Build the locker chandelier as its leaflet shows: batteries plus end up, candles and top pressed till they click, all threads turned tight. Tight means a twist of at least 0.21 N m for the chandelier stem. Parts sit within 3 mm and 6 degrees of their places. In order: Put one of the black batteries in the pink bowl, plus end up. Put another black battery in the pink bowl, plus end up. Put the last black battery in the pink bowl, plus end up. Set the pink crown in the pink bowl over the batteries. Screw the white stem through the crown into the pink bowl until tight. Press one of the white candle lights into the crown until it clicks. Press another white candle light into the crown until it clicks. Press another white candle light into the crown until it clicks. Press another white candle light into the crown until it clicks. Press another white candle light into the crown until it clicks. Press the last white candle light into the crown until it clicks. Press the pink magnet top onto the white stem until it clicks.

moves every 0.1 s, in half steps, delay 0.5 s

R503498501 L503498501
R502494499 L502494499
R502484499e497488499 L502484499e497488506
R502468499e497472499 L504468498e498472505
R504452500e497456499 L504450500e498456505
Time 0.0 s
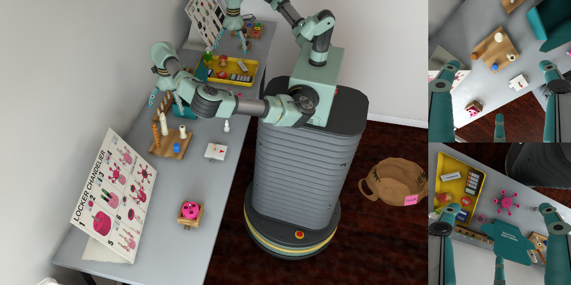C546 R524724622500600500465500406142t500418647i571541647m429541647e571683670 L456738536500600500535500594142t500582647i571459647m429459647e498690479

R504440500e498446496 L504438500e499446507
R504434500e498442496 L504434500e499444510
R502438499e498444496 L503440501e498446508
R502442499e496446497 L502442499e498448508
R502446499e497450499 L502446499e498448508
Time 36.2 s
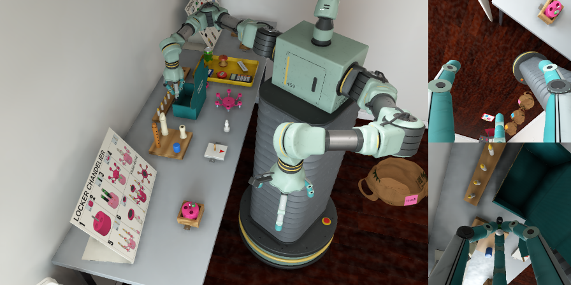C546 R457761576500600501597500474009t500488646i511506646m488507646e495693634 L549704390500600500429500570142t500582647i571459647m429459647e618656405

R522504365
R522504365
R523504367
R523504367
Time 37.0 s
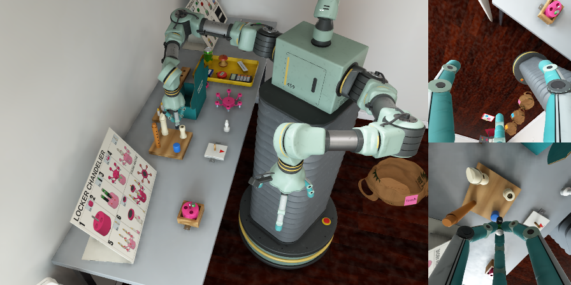C546 R461761531500600501597500474009t500488646i511506646m488507646e471683601 L549704390500600500429500570142t500582647i571459647m429459647e618656405

R523506367
R523508367
R523508367
R523508367
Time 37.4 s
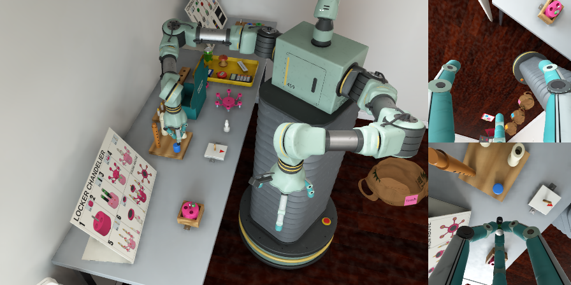C546 R464763504501600501597500474009t500488646i511506646m488507646e464683572 L550704390500600500429500570142t500582647i571459647m429459647e618656405

R521508368
R522510369
R522512372
R519516380
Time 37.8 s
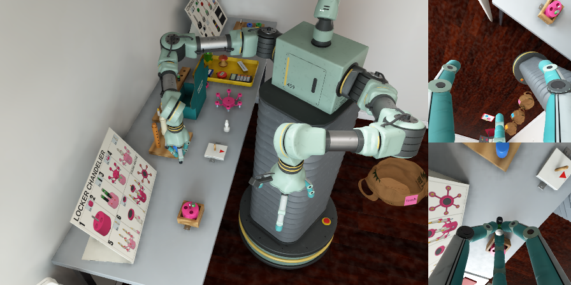C546 R468764481501600500597499475010t500487646i511506646m488507646e466684548 L550704390500600500429500570142t500582647i571459647m429459647e618656405

R516524405
R512532434
R507538467
R501534490
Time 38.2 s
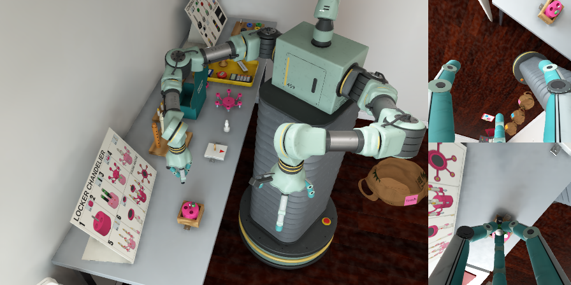C546 R471766460501600501597499475010t500487646i511506646m488507646e471687531 L550704390500600500429500570142t500582647i571459647m429459647e619656405

R499522503
hold
hold
hold
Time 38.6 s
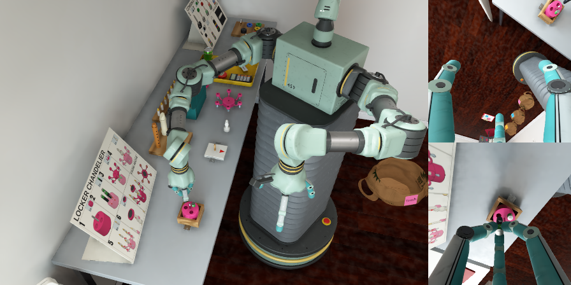C546 R473771443501600501597499475010t500487646i511506646m488507646e481692512 L550704390500600500429500570142t500582647i571459647m429459647e619656405

hold
hold
hold
R501496506
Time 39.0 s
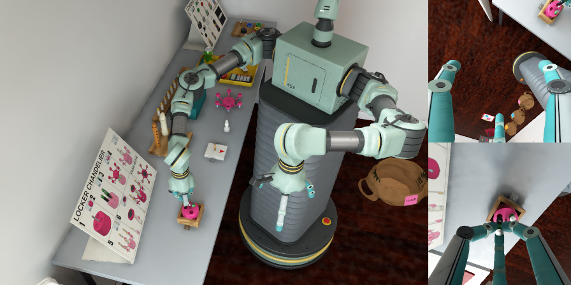C546 R473775443500600500597500475010t500487646i511506646m488507646e483696510 L550704390500600500429500570142t500582647i571459647m429459647e619656405

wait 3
R500498504
R500502504
R500506504
R502508504
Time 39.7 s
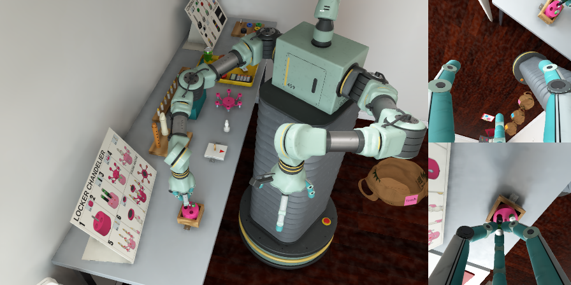C546 R473775443500600500597500475010t500487646i511506646m488507646e483696510 L550704390500600500429500570142t500582647i571459647m429459647e619656405

R502508504
R502506504
R502506504
R502508504
R502510504
R502510504
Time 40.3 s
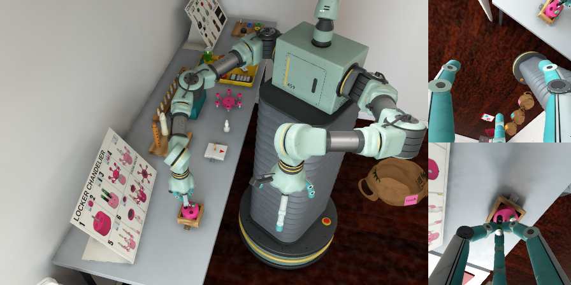C546 R473776443500600500597500475010t500487646i511506646m488507646e483696510 L550704390500600500429500570142t500582647i571459647m429459647e619656405

R502510504
R500510504
R500510504
R500508504
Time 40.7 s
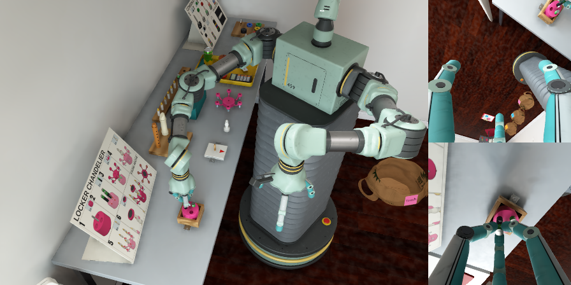C546 R473778443500600500597500475010t500487646i511506646m488507646e483697510 L550704390500600500429500570142t500582647i571459647m429459647e619656405

R502508504
R502508504
R502510504
R502510504
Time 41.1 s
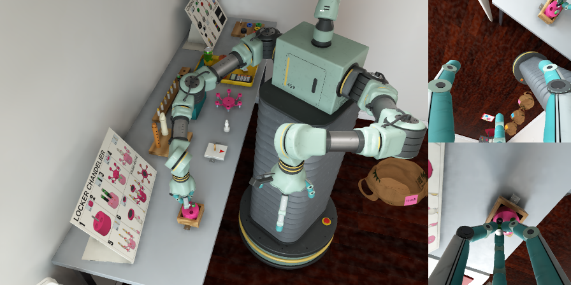C546 R473781443500600500597500475010t500487646i511506646m488507646e484699510 L550704390500600500429500570142t500582647i571459647m429459647e619656405

R502510504
R500508504
R500508504
R500508504
